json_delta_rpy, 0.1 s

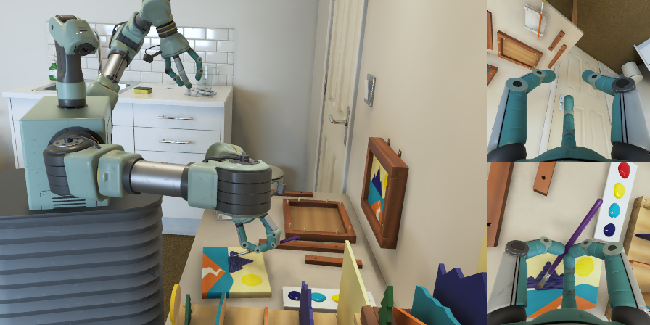R 467 -212 66, 43 -25 -87, -50 -86 0, 4, tips 0 -15 132, 7 4 131, -6 4 132. L 333 281 392, 40 8 -91, -70 67 -24, 47, tips 0 32 147, 27 -16 146, -27 -16 146. Base. Camera 166 -1123 593, 23 92 -31, 97 -23 4

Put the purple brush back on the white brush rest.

{"right": {"position": {"x": 1.0, "y": 6.8, "z": 0.0}, "grip": 0.00}}
